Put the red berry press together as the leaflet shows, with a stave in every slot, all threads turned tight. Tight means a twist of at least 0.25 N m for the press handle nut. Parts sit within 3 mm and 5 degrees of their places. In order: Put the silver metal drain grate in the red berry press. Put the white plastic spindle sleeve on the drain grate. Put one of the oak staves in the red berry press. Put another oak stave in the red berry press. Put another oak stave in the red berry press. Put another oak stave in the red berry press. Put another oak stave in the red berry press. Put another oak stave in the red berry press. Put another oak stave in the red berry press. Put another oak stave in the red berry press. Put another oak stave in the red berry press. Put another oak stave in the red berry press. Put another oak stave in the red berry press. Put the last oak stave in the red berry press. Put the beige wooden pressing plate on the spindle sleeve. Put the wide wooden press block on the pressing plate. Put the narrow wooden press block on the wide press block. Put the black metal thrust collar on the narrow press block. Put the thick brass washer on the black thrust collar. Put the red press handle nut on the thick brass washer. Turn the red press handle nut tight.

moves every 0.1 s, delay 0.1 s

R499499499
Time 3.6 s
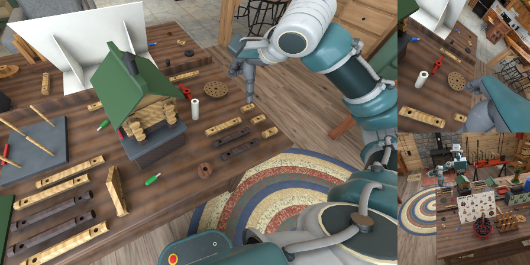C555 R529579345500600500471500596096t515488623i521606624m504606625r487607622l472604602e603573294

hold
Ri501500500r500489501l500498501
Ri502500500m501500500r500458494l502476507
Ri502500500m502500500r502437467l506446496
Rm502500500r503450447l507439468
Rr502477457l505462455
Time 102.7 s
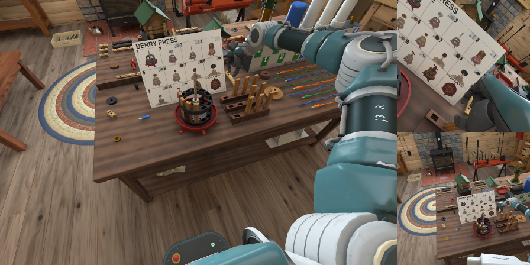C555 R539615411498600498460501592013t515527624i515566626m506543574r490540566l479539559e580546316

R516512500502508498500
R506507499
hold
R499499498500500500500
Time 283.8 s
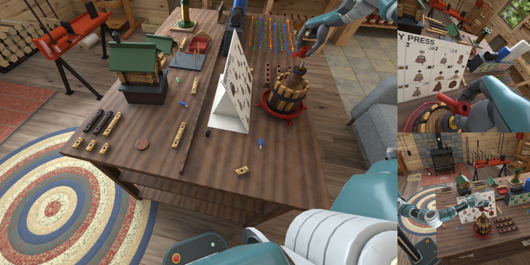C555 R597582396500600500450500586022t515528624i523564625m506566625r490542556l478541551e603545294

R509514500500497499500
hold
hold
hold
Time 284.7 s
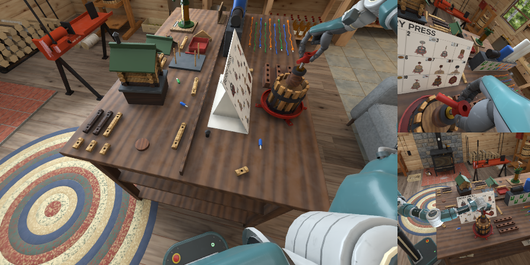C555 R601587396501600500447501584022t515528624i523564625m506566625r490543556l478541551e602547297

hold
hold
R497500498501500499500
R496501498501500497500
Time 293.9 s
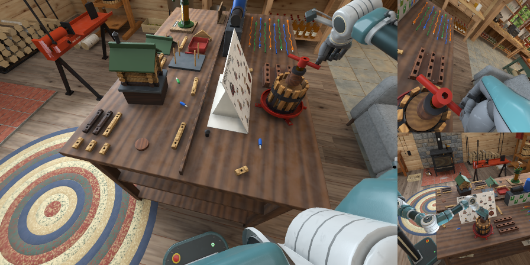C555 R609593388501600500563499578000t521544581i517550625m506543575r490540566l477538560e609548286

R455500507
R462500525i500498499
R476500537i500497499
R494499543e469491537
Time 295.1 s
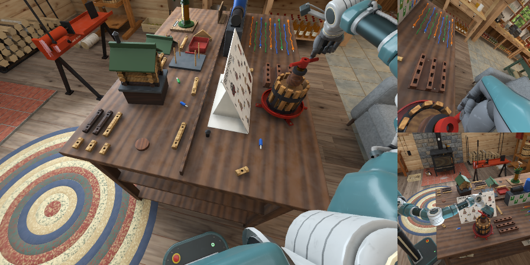C555 R612593400501600499563500578000t521544581i517549625m506543575r490540566l477538560e602546296

R473500463
R460500476i500499500
R454500494e495494507
R456500513i500498499
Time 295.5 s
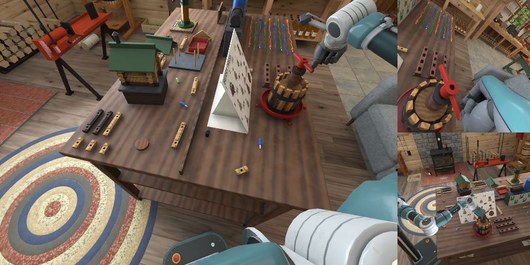C555 R604594386501600500563499578000t521544581i517550625m506543575r490540566l477538560e610549285

R466499529
R481500539i500498499
R500499542i499502501
R519499538
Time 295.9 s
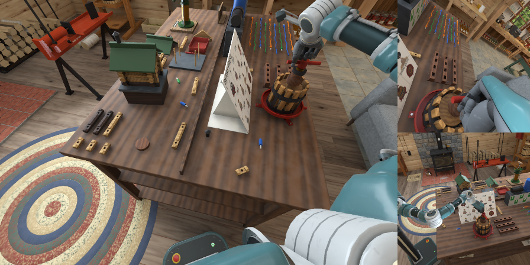C555 R590594396501600499563500578000t521544581i517547624m506543575r490540566l477538560e602545297

R534499526i499502501
R543500510i499500500
R543499491i500499500e509502492
R538499473e523502477
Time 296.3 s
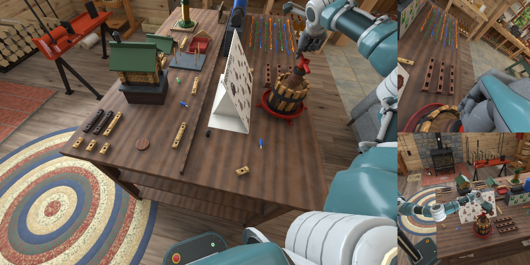C555 R602594408501600499563501578000t521544581i517547624m506543575r490540566l477538560e595545304

R523498460i500501500e531504466
R506499453
R486500456i500499500
R469500465
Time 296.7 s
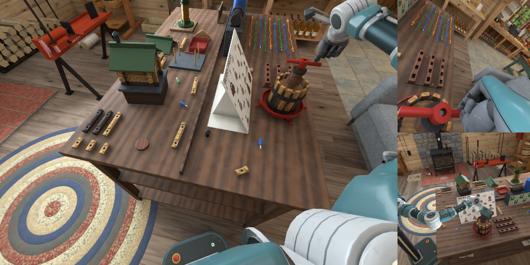C555 R612594394501600500563500578000t521544581i517549625m506543575r490540566l477538560e606547290

R457500482i500496499
R453499500i500498499
R459500518
R469500532
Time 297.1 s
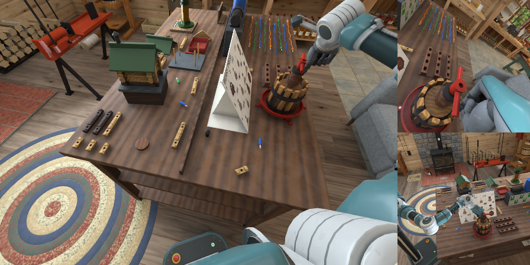C555 R598594386501600500563499578000t521544581i517547624m506543575r490540566l477538560e609548287

R487500540e471489536
R505499542i499502501
R524498535i499504501
R537499522i499502501
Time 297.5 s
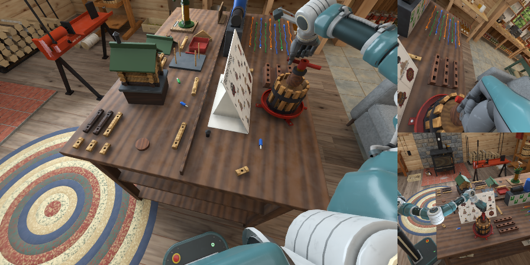C555 R592595402501600499563500578000t521544580i518545623m506543575r490540566l477538560e598544301

R541499506i499503501
R535499492
R525499485i499504501
R516499484
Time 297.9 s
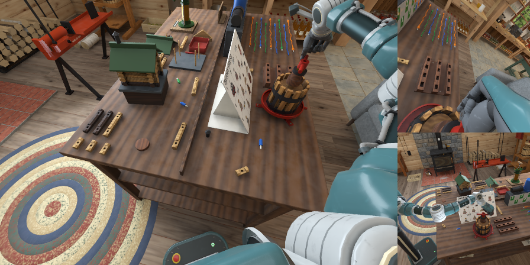C555 R607595406500600499563501578000t521544580i517547624m506543575r490540566l477538560e596546303

R508499488
R503499493
Ri500499500
hold
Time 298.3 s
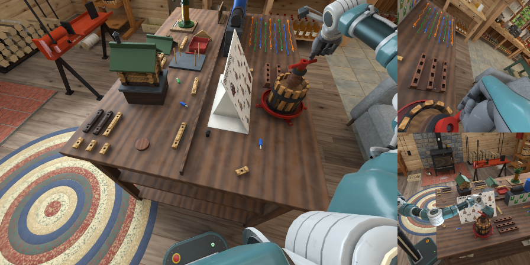C555 R611595403501600499563500578000t521544580i517550625m506543575r490540566l477538560e600546298

Ri500497499
R501499494i500499499
R503499489i500499499
R504499485i500501500
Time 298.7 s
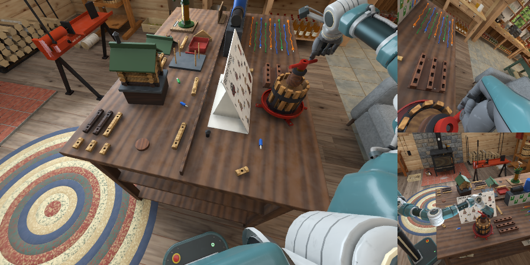C555 R612595402501600499563500578000t521544580i517550625m506543575r490540566l477538560e601547298

R503499484i500497499
R502499486
Ri501494498
Ri501492497
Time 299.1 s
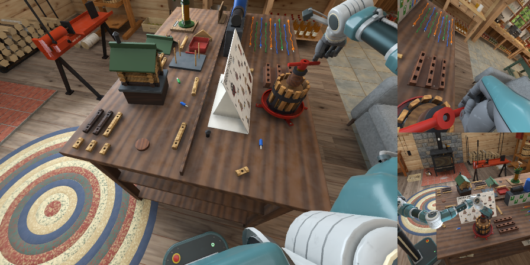C555 R612595398501600500562500578000t521544580i516554626m506543575r490540566l477538560e605547293

R502499494i501491497
Ri501490496
Ri502488496
R502499492i502487495
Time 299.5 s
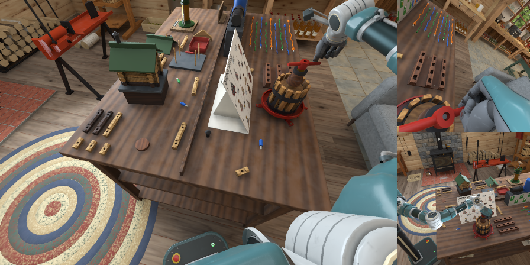C555 R612595397501600500562500578000t521544580i516553626m506543575r490540566l477538560e605547292

R502498491i502486495
R502498491i502485494
R501498491i503484494
Ri503483493
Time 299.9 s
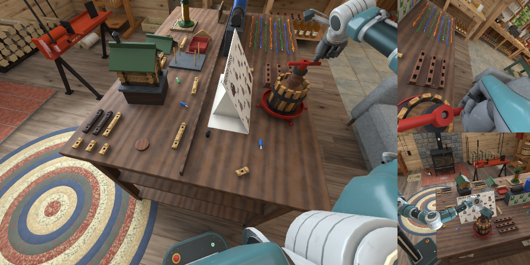C555 R613595396501600500562500578000t521544580i516553626m506543575r490540566l477538560e605547291

Ri503482493
hold
R500499494
R499497498i498484493
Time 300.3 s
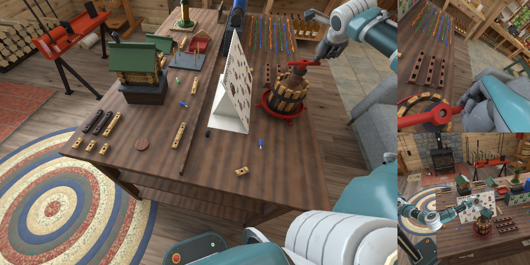C555 R613595396501600500563500578000t521544580i522553626m506543575r490540566l477538560e606548291

R499492504i498482492
R498480506i498484493e488491514
R498465502i501485493e490486511
R491462490i502490496
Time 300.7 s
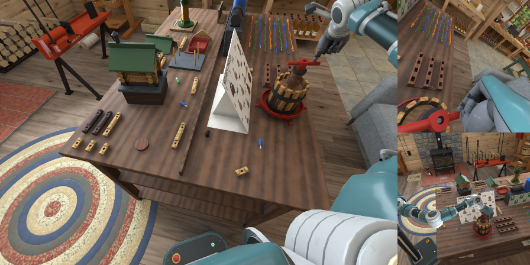C555 R613590399501600499563500578000t521544580i519540621m506543575r490540566l477538560e603546294

R480470476i498506503
R471480465i498508504
R466485460i499506502
R465488458i499504502
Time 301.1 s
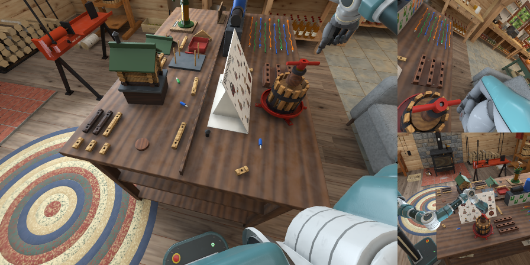C555 R605578389501600500563499578000t521543580i518544623m506543575r490540566l477538560e607544290

R464489458i500502501
R468491462i500502501
R475492469
R484495480
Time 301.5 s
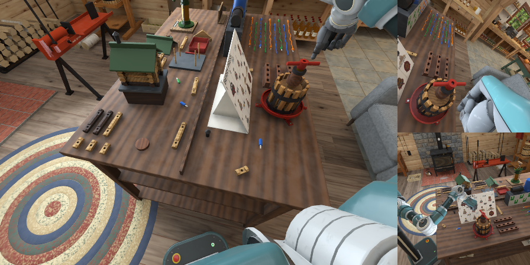C555 R591574373501600500563499578000t521544580i518547624m506543575r490540566l477538560e612547282

R492498491
R497499497
hold
hold
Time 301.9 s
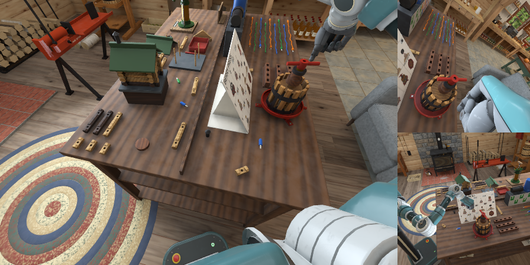C555 R588573370501600500563500578000t521544580i518547624m506543575r490540566l477538560e613547280

hold
hold
hold
R499499499
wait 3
Rt500500508i499510503m500500504r500500501
Rt498492529i498526505m499505522r500498513l501499505
Rt496468542i501545502m498528543r499512541l501501526
Rt495449533i503542499m498552543r498544553l497526546
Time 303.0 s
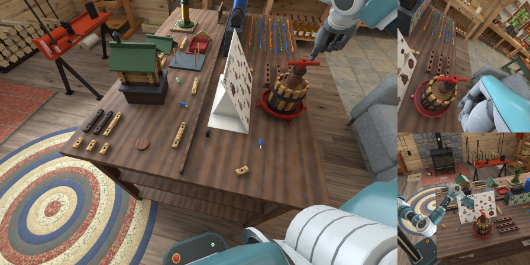C555 R588573370501600499563500578000t520544591i517558627m506543582r490539569l478538561e613547280

Rt497455515i504532496m499551527r498561540l492559538
Rt498472500i503517496m500537507r499549515l493559517
Rm500517500r500525501l499536498
Rr500513498l501514495
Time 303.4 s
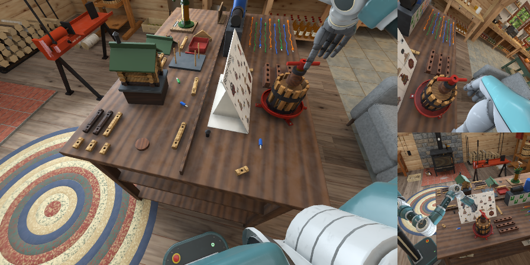C555 R588573370501600499563500578093t516492624i520602625m504599626r488594624l471588609e613547280

Rl501508496
Rt500499500m500501500
hold
hold
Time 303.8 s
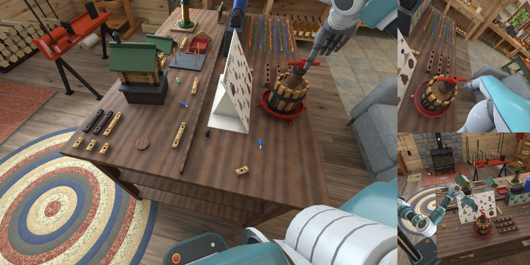C555 R588573370501600499563500578096t515488623i521606624m504606625r488607622l472604603e613547280

hold
hold
hold
hold
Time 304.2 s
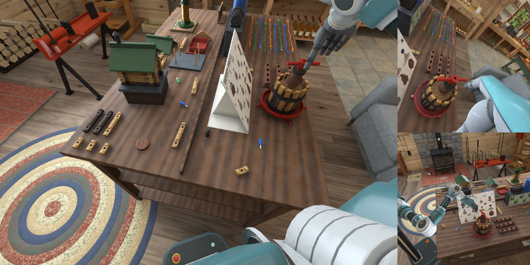C555 R588573370501600499563500578096t515488623i521606624m504606625r488607622l472605602e613547280

hold
hold
hold
hold
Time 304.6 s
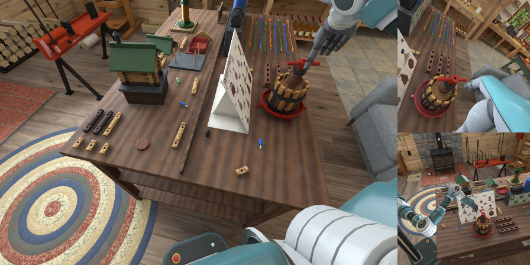C555 R588573370501600499563500578096t515488623i521606624m504606625r488607622l472605602e613547280

done
